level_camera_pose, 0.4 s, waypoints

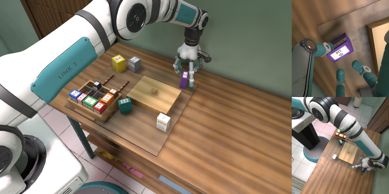R 189 576 689, 0 100 0, -96 0 27, 50, tips 0 -33 147, 113 -37 129, 19 27 147, -19 27 147, -112 -36 130. Base. Camera 685, 0 75 67, 100 1 0
R547644422500600500404500527050t500500500i500500500m500500500r500500500l500500500 B500500500

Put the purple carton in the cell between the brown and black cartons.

R547648423500600500404500527040t500506500m497496500r503495500l499499499
